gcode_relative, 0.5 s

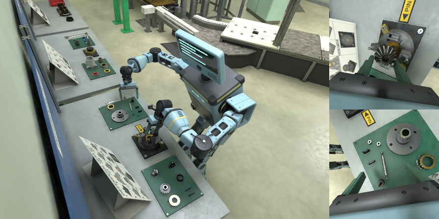R 462 -392 72, 13 45 -88, 96 -26 1, 110. L 498 27 131, 37 -4 -93, -93 0 -37, 56. Base. Camera 900 770 1134, -40 -60 -69, -86 51 5

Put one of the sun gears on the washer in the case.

T2 G91 G1 X0.8 Y-0.1 Z-29.7 A0.2 B7.3 C0.0 S50.0
